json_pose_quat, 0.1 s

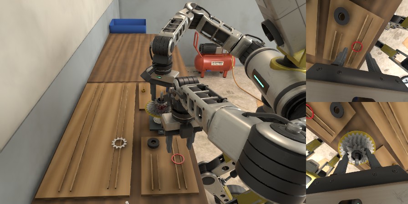R 415 -68 120, -1 -1 -100, 90 -43 -1, 54. L 357 131 78, 0 1 -100, -97 -25 0, 55. Base. Camera 428 584 554, 2 -82 -57, -100 -4 1
{"right": {"position": [0.415, -0.068, 0.120], "rotation": [0.002, 0.846, 0.533, -0.009], "gripper": 0.054}, "left": {"position": [0.357, 0.131, 0.078], "rotation": [0.002, -0.791, 0.612, 0.002], "gripper": 0.055}, "base": [0.000, 0.000, 0.000]}

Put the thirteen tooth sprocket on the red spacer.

{"right": {"position": [0.415, -0.068, 0.119], "gripper": 0.069}, "left": {"position": [0.357, 0.131, 0.060], "rotation": [0.002, -0.791, 0.612, 0.000]}}
